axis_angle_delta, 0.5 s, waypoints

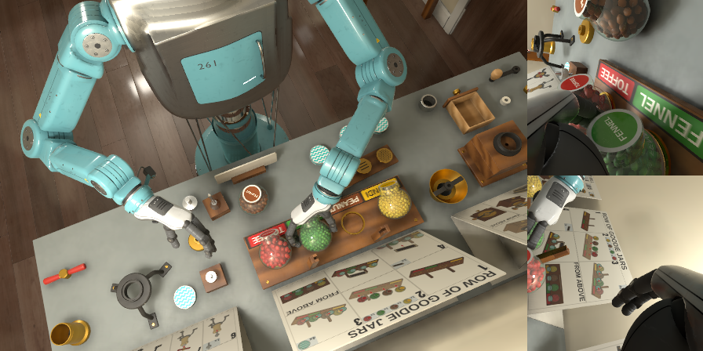R 510 -220 1042, 64 3 -77, 51 73 45, 87, tips 15 -4 124, 21 97 126, 4 98 125. L 563 55 901, 54 10 -84, 10 98 18, 81, tips 15 1 125, 22 -95 126, 4 -95 126. Base. Camera 714 -87 1853, -34 8 -94, 37 93 -6

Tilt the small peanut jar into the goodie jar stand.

right position: 0.0 0.0 0.0; gripper: 8.7; thumb: 0.0 0.1 0.0; index: 0.0 0.0 0.0; middle: 0.0 0.0 0.0
left position: -7.2 -3.4 8.3; rotation: 0.33 0.48 -0.81 26.7; gripper: 8.9; thumb: 0.0 0.4 0.0; index: 0.0 -0.3 0.0; middle: 0.0 -0.5 0.0
base: 0.0 0.0 0.0
